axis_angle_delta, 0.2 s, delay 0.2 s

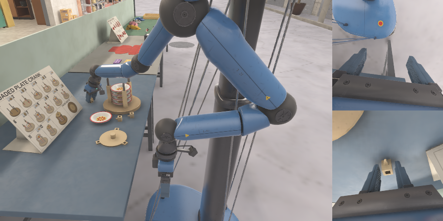R 633 -466 24, 36 -19 -91, 47 88 0, 35. L 115 216 62, 0 0 -100, 0 100 0, 94. Base. Camera 90 778 681, 4 -86 -50, -100 -6 1

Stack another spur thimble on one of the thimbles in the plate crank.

right position: -0.1 0.0 -0.4; gripper: 1.6
left position: 0.0 0.0 0.0
base: 0.0 0.0 0.0
